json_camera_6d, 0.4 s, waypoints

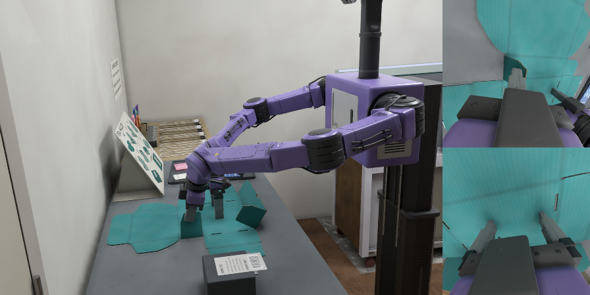R -13 208 1452, 6 96 28, -14 -27 95, 94. L -96 209 1286, -20 81 56, -8 -58 81, 0. Base. Camera 624, -6 -96 -28
{"right": {"position": [-0.013, 0.208, 1.452], "rotation": [-0.989, 0.092, -0.116, -0.137, -0.273, 0.952], "gripper": 0.094}, "left": {"position": [-0.096, 0.209, 1.286], "rotation": [-0.976, -0.122, -0.179, -0.076, -0.580, 0.811], "gripper": 0.000}, "base": [0.000, 0.000, 0.000]}

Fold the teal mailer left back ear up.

{"right": {"position": [-0.013, 0.216, 1.455], "rotation": [-0.989, 0.095, -0.117, -0.139, -0.272, 0.952], "gripper": 0.094}, "left": {"position": [-0.100, 0.235, 1.333], "rotation": [-0.977, -0.125, -0.173, -0.070, -0.580, 0.811], "gripper": 0.000}, "base": [0.000, 0.000, 0.000]}
